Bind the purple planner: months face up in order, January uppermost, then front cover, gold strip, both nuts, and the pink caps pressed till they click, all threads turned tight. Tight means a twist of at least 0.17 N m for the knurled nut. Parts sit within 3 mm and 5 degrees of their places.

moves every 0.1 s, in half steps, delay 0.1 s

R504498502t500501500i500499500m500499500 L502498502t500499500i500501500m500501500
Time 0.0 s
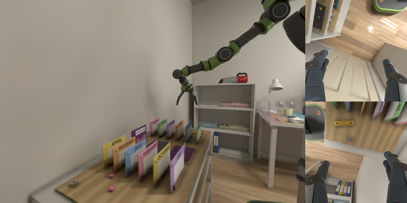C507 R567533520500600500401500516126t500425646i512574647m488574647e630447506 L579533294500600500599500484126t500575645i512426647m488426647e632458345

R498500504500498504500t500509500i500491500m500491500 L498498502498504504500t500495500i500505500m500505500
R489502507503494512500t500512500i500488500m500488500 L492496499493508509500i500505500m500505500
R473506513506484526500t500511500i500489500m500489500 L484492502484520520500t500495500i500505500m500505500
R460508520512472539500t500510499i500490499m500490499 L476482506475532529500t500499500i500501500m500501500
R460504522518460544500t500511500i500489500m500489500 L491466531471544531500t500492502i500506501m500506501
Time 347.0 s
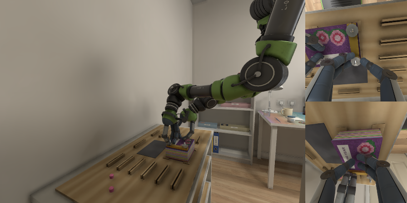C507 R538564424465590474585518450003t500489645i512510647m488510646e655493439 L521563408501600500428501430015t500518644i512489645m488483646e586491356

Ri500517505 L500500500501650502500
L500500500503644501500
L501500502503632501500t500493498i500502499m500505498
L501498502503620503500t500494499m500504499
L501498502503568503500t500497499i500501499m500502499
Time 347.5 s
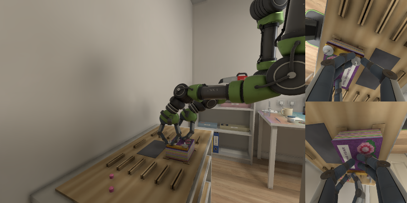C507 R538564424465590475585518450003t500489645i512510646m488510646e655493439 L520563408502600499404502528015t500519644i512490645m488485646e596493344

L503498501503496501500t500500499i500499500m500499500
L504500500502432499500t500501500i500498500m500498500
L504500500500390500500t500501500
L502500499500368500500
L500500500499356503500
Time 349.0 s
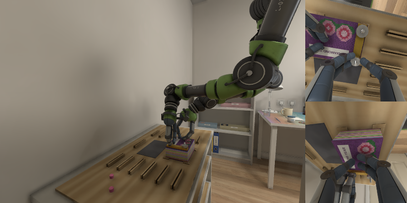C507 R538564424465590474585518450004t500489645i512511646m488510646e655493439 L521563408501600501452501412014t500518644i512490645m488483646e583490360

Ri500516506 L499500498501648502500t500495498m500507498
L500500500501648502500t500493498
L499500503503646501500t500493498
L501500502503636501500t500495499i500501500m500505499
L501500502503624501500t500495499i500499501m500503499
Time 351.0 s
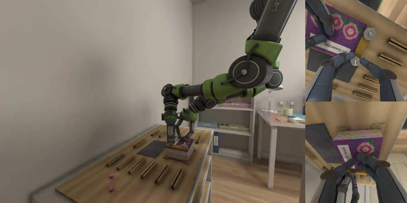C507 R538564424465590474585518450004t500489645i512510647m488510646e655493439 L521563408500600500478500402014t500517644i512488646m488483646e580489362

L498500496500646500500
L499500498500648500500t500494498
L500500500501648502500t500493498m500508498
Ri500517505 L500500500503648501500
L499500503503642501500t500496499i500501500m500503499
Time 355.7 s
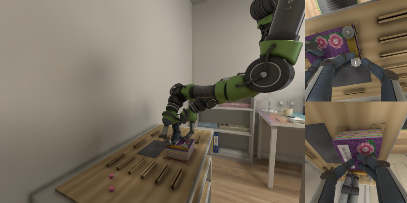C507 R538564424465590474585518450003t500489645i512510647m488510646e655493439 L521563408500600501436501423019t500521644i512489645m488481646e587491356

L502498499497422497500t500494498i500507498m500507498
Ri500516505 L501500497499516498500t500491497i500508498m500509497
L498502496499598498500
L500500496501636497500t500495499i500507498m500509497
L498500496500648500500t500495499i500507498
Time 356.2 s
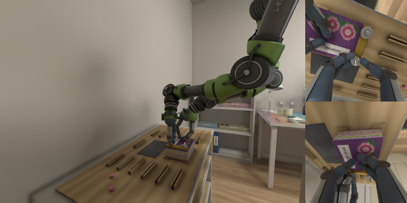C507 R538564424465590474585518450004t500489645i512511647m488510646e655493439 L521563408500600500466500406014t500517643i512489646m488482646e583490360

L499500498500650500500
L498500501501650502500t500493498i500503499m500509497
L498500501503648501500t500494498i500501500m500508498
L499500503503638501500t500497499m500503499
L502500504503626501500t500499500i500499500m500499500
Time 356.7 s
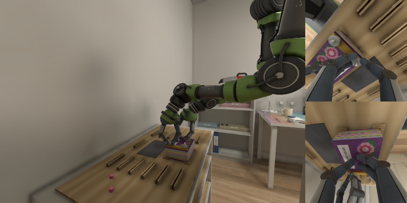C507 R538564424465590475585518450003t500489645i512510646m488510646e655493439 L521563407501600499401501487011t500518644i512495644m488484646e594493347

L502500504503610501500
L502500504503574503500
L502502504504538500500
hold
Lt500497499i500501500
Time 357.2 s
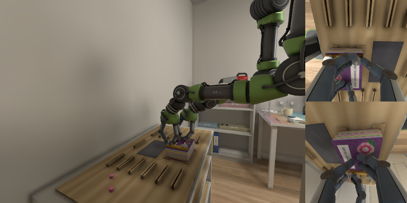C507 R538564424465590475585518450003t500489645i512510647m488510646e655493439 L520563408499600499417500555014t500519644i512493644m488484646e599493342

Lm500501500
L505502502499494498500t500500499i500498500m500497500
L507502501499464498500i500497500
L507502501499430498500
L507502501501398497500t500500499i500497500
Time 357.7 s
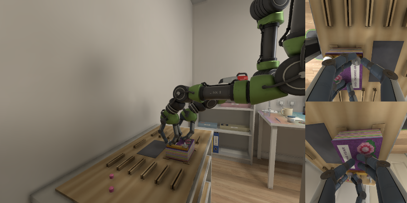C507 R538564424465590475585518450003t500489645i512510646m488510646e655493439 L520563408500600499415500552016t500520644i512492644m488482646e598493342

L504502500500374500500
L502500499500360500500
L502500499498354501500i500501500
L500498500498352501500t500497499i500501500
L501498502498352501500t500498500
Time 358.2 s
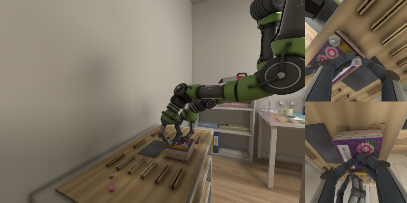C507 R538564424465590474585518450003t500489645i512510647m488510646e655493439 L521563407501600501406501466019t500521643i512490644m488481646e593492349

L501498502497352499500t500500502i500491502m500501500
L503498503499352498500m500499500
L503498501497388499500t500499502i500496502
L500498500499478498500t500497501i500500501
L499500498499568498500t500496500
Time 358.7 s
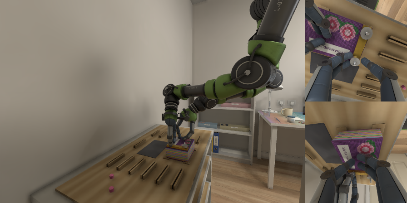C507 R538564424465590474585518450004t500489645i512510647m488510646e655493439 L522563408499600501484500401022t500520645i512483646m488479646e581489362

L499500498501626497500t500499499i500501499m500503499
L501500497500644500500t500495498i500505498m500507499
L500498500501648502500t500491496i500508497m500510498
L498498501501648502500
L498498501503648501500t500490497m500507498
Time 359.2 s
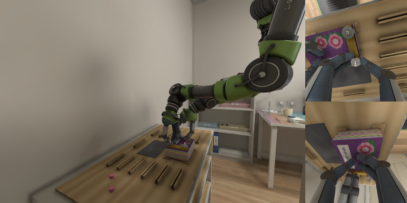C507 R538564424465590475585518450003t500489645i512510646m488510646e655493439 L521563407501600500421501439016t500518645i512488645m488482646e589492353

L499500503503642501500t500492497i500501500m500505498
L502500504503630501500t500494498i500498501m500503499
L502498505503618503500t500495499m500502500
L504498505503568503500t500497499i500499500m500501500
L505500502503494501500t500499499i500501499m500499500
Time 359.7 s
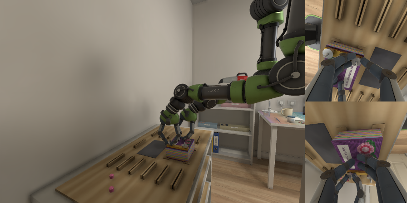C507 R538564424466590475585518450003t500489645i512510646m488510646e655493439 L520563407501600499407501536015t500519645i512491644m488484646e597493343

L506500499502430499500t500501499i500500499m500498500
L506500499501388497500t500502500i500498500m500496500
L504500500500368500500i500497500
L503500501500356500500m500498500
L502500499498352501500i500498500
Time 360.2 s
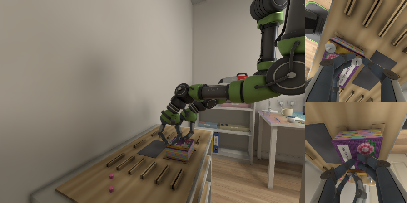C507 R538564424465590474585518450003t500489645i512510646m488510646e655493439 L521563407501600500400501496021t500523645i512490644m488481646e595493345

L500498500498350501500t500499499
L501498502497352499500t500499500i500494502
L503498501497352499500t500501500i500492502m500499500
L503498501497358499500t500500501
L502498499497396499500
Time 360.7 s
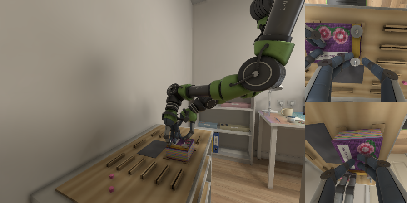C507 R538564424465590474585518450003t500489645i512510647m488510646e655493439 L521563408500600501458501409023t500522645i512484645m488480646e584490359

L502498499499444498500
hold
Lm500501500
Lt500500499
L500500500499500498500m500502500
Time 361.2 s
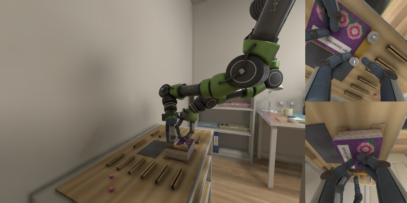C507 R538564424465590474585518450004t500489645i512510647m488510646e655493439 L522563408500600500503500400026t500522646i512480646m488478646e578488363

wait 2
Lm500502500
hold
Lm500503500
hold
L502500499
L503500497500498500500t500498501i500501501
L503502497t500497499i500501500m500504498
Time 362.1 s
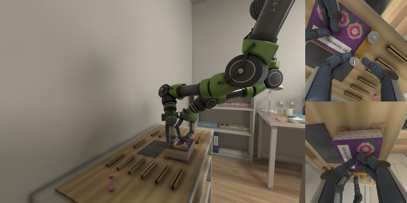C507 R538564424465590474585518450004t500489645i512510647m488510646e655493439 L522563408500600500503500400025t500522645i512480646m488479647e578488364

L501506497500496500500t500492497i500505498m500509497
Lt500488495i500509497m500513496
Lt500493497i500506498m500510497
Lt500493498i500505499m500512497
L504502498500502500500t500491497i500505499m500514496
L504502498500506500500t500490496i500506498m500515495
